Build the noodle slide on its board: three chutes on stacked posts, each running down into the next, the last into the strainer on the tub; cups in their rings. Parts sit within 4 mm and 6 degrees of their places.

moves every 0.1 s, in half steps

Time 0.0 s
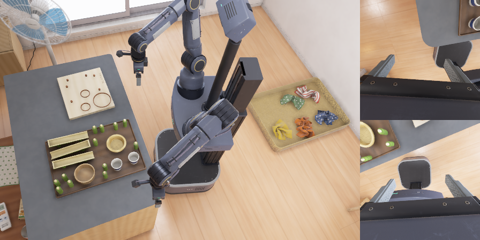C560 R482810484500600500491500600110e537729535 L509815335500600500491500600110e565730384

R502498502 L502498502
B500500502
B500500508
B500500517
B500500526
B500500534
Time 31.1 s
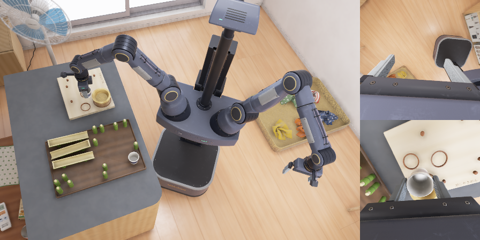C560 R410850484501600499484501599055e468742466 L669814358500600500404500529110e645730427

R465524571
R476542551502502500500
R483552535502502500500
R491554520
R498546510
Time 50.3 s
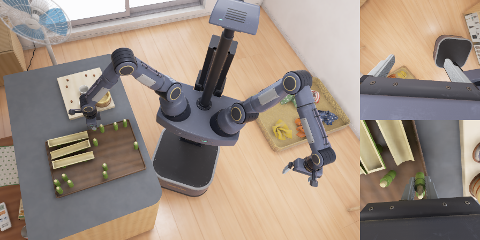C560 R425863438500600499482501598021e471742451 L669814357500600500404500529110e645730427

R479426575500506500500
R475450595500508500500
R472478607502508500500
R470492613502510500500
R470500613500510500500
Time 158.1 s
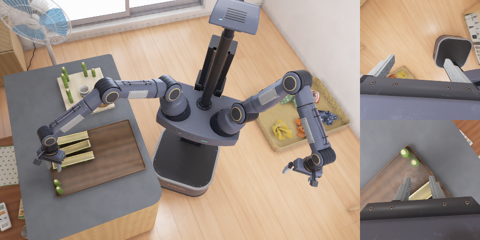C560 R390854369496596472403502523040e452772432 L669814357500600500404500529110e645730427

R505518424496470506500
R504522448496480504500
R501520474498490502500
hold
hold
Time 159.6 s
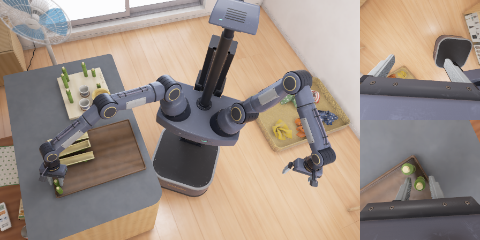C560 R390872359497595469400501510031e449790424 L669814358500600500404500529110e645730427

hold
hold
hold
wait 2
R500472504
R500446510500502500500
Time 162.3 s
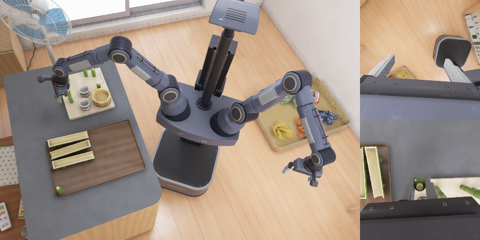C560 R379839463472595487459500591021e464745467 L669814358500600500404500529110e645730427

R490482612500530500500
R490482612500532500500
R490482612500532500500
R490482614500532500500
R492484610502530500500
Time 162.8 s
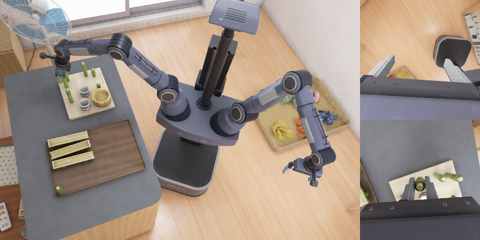C560 R376834493469595496487500599021e463747472 L669814358500600500404500529110e645730427

R493486598502528500500
R496498570500522500500
R496512546500514500500
R499512522
hold
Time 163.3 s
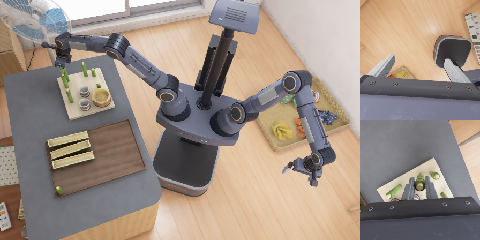C560 R375835506469595500501500600021e459750476 L669814358500600500404500529110e645730427

R502498500
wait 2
R500502500
R500506500
R500510500
R502510500
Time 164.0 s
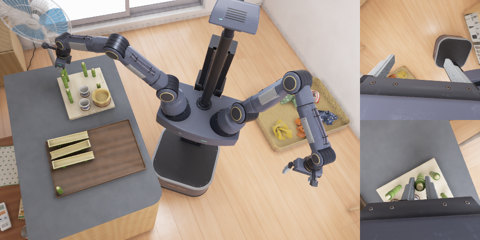C560 R375837506469595500501500600021e459751476 L669814358500600500404500529110e645730427

R502508500
R502508500
R502508500
R502510500
R500508500
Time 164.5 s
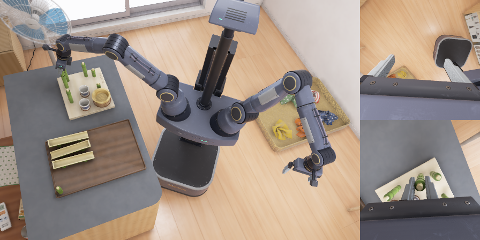C560 R375839506469595500501500600021e458752476 L669814358500600500404500529110e645730427

R500508502
R502508502
R502508500
R502504500
hold
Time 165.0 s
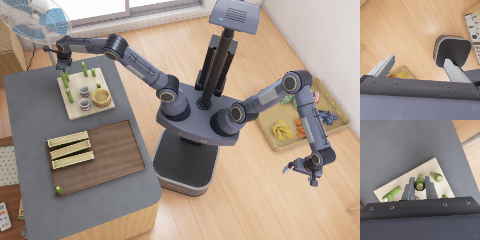C560 R375841506469595500501500600021e457752476 L669814358500600500404500529110e645730427

hold
R502502500500500500519
hold
hold
hold
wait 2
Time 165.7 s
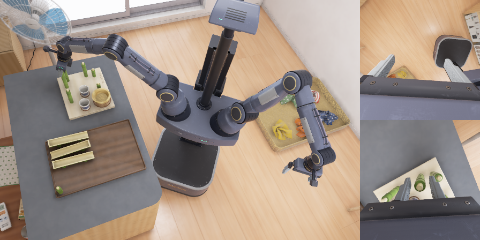C560 R375842506469595500501500600040e457752476 L669814358500600500404500529110e645730427

R500494500
R500472500
R502446500
R504418494
R505406480500498500500
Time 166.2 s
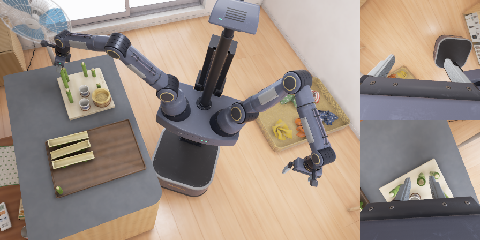C560 R375829505469595500501500600040e460749475 L669814358500600500404500529110e645730427

R508432444498494500500
R511466412498490500500
R514500392500488498500
R514516392500486500500
R514526390500486500500
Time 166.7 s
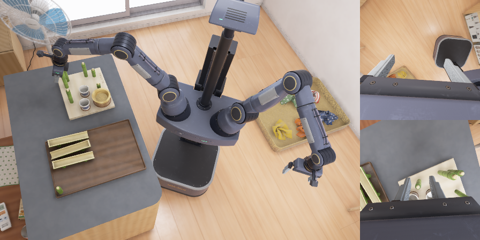C560 R378825481469595497490500600040e468742470 L669814358500600500404500529110e645730427

R516524392500488500500
R516526390500488500500
R514524392500488500500
R514524392500488500500
R514526390498486500500
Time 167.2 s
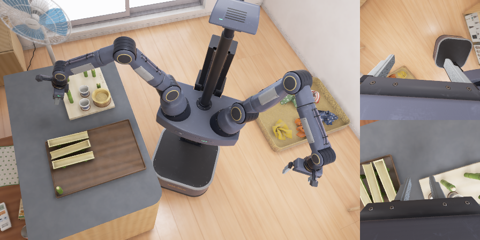C560 R381832451470595494479500598040e469741463 L669814358500600500404500529110e645730427

R516524390498486500500
R516524392500488500500
R516524392500488500500
R514524394500488500500
R514524392498488500500
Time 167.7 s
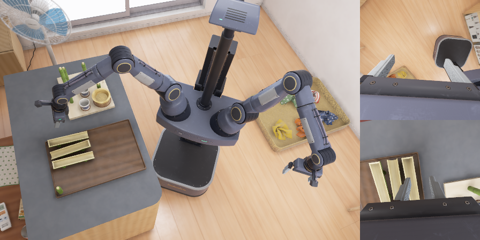C560 R385839422471595490468500595040e467744453 L669814358500600500404500529110e645730427

R514524388498486500500
R514524394500486500500
R516524392500488500500
R516524390500488500500
R514522392498488500500
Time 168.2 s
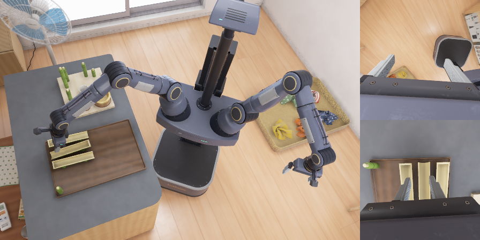C560 R388845396472595488459500591040e464752439 L669814357500600500404500529110e645730427

R516524390498486500500
R516524394500488502500
R516524390500488502500
R514524394500486500500
R514524396498486500500
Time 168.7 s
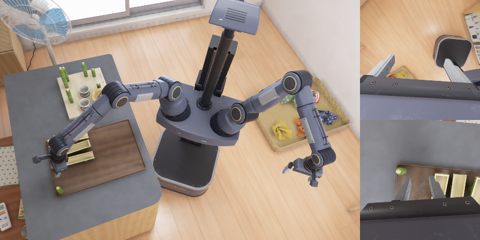C560 R392853365474595484447500585040e462765423 L669814357500600500404500529110e645730427

R513524402498488500500
R508524430
R505524458500496502500
R503516484
R502504496498498500500
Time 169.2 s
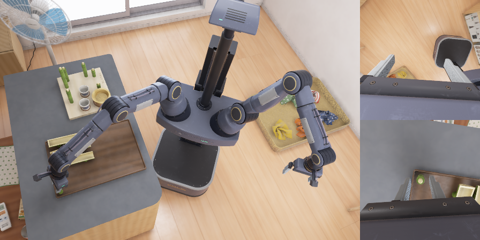C560 R393858351474595483443500582040e462778413 L669814357500600500404500529110e645730427

hold
hold
R500518500
R500536500
R500548502
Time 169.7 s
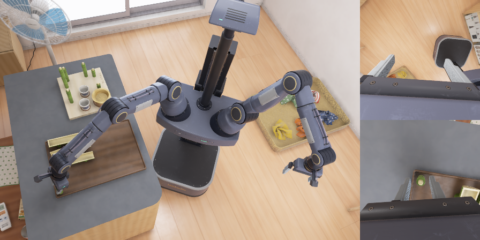C560 R393863351475595482443500582040e461780413 L669814357500600500404500529110e645730427

R500546502
R502542504
R502532502500500502460
R502518502
R500508500500500500500
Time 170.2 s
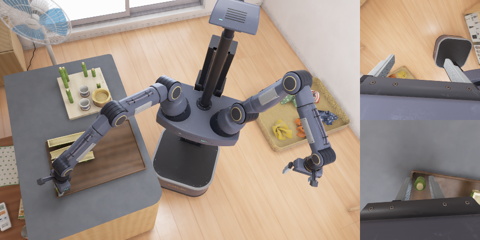C560 R393872351474595482443500582031e460785412 L669814357500600500404500529110e645730427

hold
R500500502
hold
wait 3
R502474504
R500446512
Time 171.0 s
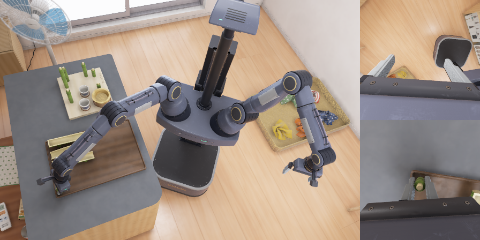C560 R393871351475595482443500582021e460784412 L669815357500600500404500529110e645730427

R499424536500504500500
R498426564500506500500
R495440590500508500500
R494460608500510500500
R494474614500512498500
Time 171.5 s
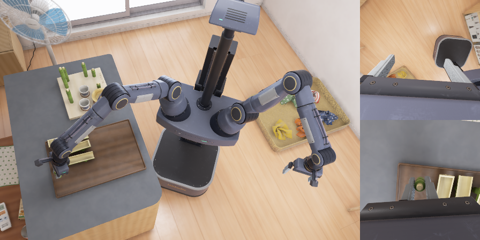C560 R392855368473595483447500585021e462764423 L669814358500600500404500529110e645730427

R494476614500512498500
R494476614502512500500
R494476612502512500500
R494476612500512500500
R494476614500510500500
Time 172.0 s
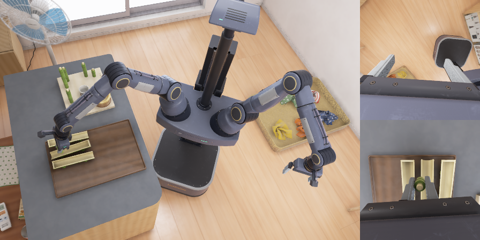C560 R391849398472595486457500590021e464751440 L669814358500600500404500529110e645730427

R494476616500512500500
R494476612500512498500
R494476614500512498500
R494476616500510500500
R494476616500510500500
